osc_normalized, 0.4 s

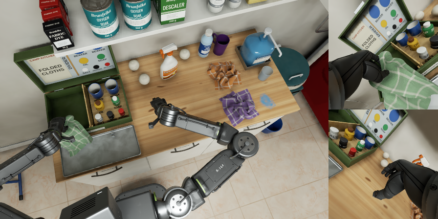R 474 -246 1082, 4 1 -100, 99 15 4, 53, tips 13 7 105, 18 72 106, 3 72 105, -11 73 102, -24 74 92. L 520 179 1072, 14 0 -99, -99 5 -14, 0, tips 17 -36 102, 17 -55 104, 2 -43 108, -10 -40 103, -23 -41 92. Base. Camera 97 -165 2077, 35 -11 -93, -28 -96 1

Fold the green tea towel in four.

[0.000, 0.000, 0.000, 0.000, 0.000, 0.000, -0.31, 0.000, 0.000, 0.000, 0.000, 0.000, 0.000, 0.000, 0.000, 0.000, 0.000, 0.000, 0.000, 0.000, 0.000, 0.000, 0.165, 0.000, -0.096, 0.000, 0.031, 0.044, 0.99, 0.000, 0.000, 0.000, 0.000, 0.000, 0.000, 0.000, 0.000, 0.000, 0.000, 0.000, 0.000, 0.000, 0.000, 0.000, 0.000, 0.000, 0.000]
